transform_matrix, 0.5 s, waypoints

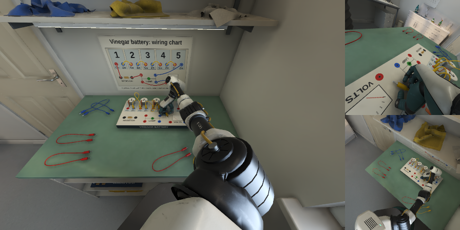R 445 -494 886, -20 12 -97, 52 86 0, 13, tips 17 27 106, 18 67 107, 6 43 74, -10 40 66, -22 39 59. Base. Head -50 45. Camera 53 -69 1483, 44 -54 -72, -77 -64 1
matrix: -0.831 0.517 -0.205 0.445 0.502 0.856 0.124 -0.494 0.240 0.001 -0.971 0.886; gripper: 0.013; thumb: 0.017 0.027 0.106; index: 0.018 0.067 0.107; middle: 0.006 0.043 0.074; ring: -0.010 0.040 0.066; little: -0.022 0.039 0.059
base: 0.000 0.000 0.000
head: -0.881 0.785

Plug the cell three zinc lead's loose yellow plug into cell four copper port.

matrix: -0.831 0.518 -0.205 0.445 0.503 0.856 0.120 -0.494 0.237 -0.003 -0.971 0.880; gripper: 0.014; thumb: 0.017 0.026 0.106; ring: -0.010 0.040 0.065; little: -0.021 0.039 0.059
